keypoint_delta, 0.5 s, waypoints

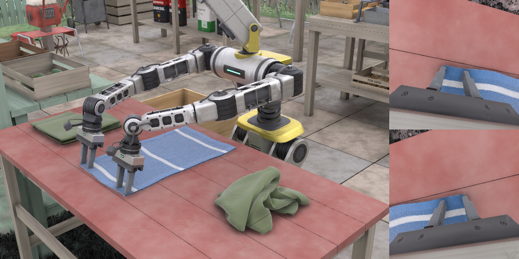R -410 792 1531, -20 96 -18, -65 1 76, 40. L -254 791 1352, -21 96 -19, -65 0 76, 40. Base. Camera 1609, -1 40 92, 100 3 0

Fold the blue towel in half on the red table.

R500504500500500500500500500 L500505500500500500500500500
